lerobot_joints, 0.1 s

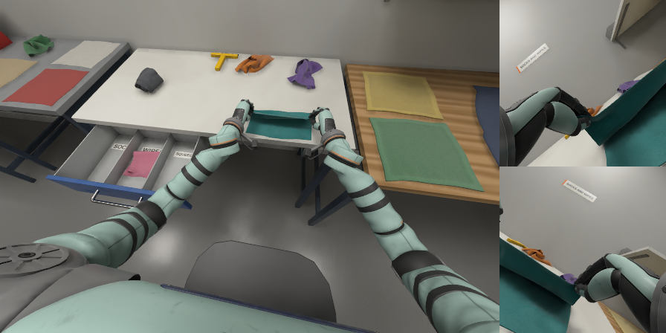R joints 30 26 -26 104 -8 -39 71, 616 -111 883, 70 31 -64, 68 0 73, 0, tips 12 38 102, 17 44 104, 4 44 104. L joints 32 21 -27 103 -13 -48 70, 623 104 881, 72 -17 -67, -68 0 -73, 0, tips 13 -39 102, 17 -45 104, 4 -45 104. Torso joints 202. Base. Head 10 50. Camera 158 13 1305, 49 11 -87, 17 -98 -3
{"right_j1.pos": 30.0, "right_j2.pos": 26.1, "right_j3.pos": -26.0, "right_j4.pos": 104.2, "right_j5.pos": -8.2, "right_j6.pos": -38.5, "right_j7.pos": 70.6, "right_grip.pos": 0, "right_thumb_x.pos": 11.7, "right_thumb_y.pos": 38.5, "right_thumb_z.pos": 102.2, "right_index_x.pos": 16.6, "right_index_y.pos": 44.1, "right_index_z.pos": 104.4, "right_middle_x.pos": 3.7, "right_middle_y.pos": 44.1, "right_middle_z.pos": 103.8, "left_j1.pos": 31.6, "left_j2.pos": 20.5, "left_j3.pos": -26.5, "left_j4.pos": 103.0, "left_j5.pos": -13.0, "left_j6.pos": -48.4, "left_j7.pos": 70.1, "left_grip.pos": 0, "left_thumb_x.pos": 12.7, "left_thumb_y.pos": -38.9, "left_thumb_z.pos": 101.9, "left_index_x.pos": 17.3, "left_index_y.pos": -44.7, "left_index_z.pos": 104.1, "left_middle_x.pos": 3.6, "left_middle_y.pos": -44.9, "left_middle_z.pos": 104.0, "t1.pos": 201.6, "forward.pos": 0.0, "left.pos": 0.0, "turn_left.pos": 0.0, "pan.pos": 10.0, "tilt.pos": 50.0}

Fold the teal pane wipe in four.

{"right_j1.pos": 22.3, "right_j2.pos": 20.1, "right_j3.pos": -22.7, "right_j4.pos": 103.4, "right_j5.pos": -26.8, "right_j6.pos": -25.9, "right_j7.pos": 70.9, "right_grip.pos": 0, "right_thumb_x.pos": 14.6, "right_thumb_y.pos": 49.4, "right_thumb_z.pos": 97.3, "right_index_x.pos": 16.4, "right_index_y.pos": 34.2, "right_index_z.pos": 100.0, "right_middle_x.pos": 4.0, "right_middle_y.pos": 41.0, "right_middle_z.pos": 102.2, "left_j1.pos": 24.9, "left_j2.pos": 16.6, "left_j3.pos": -25.5, "left_j4.pos": 101.5, "left_j5.pos": -34.1, "left_j6.pos": -36.7, "left_j7.pos": 76.0, "left_grip.pos": 0, "left_thumb_x.pos": 14.8, "left_thumb_y.pos": -49.2, "left_thumb_z.pos": 96.7, "left_index_x.pos": 16.8, "left_index_y.pos": -36.0, "left_index_z.pos": 100.6, "left_middle_x.pos": 4.1, "left_middle_y.pos": -42.2, "left_middle_z.pos": 102.1, "t1.pos": 201.6, "forward.pos": -0.1, "left.pos": 0.0, "turn_left.pos": 0.0, "pan.pos": 10.0, "tilt.pos": 49.9}
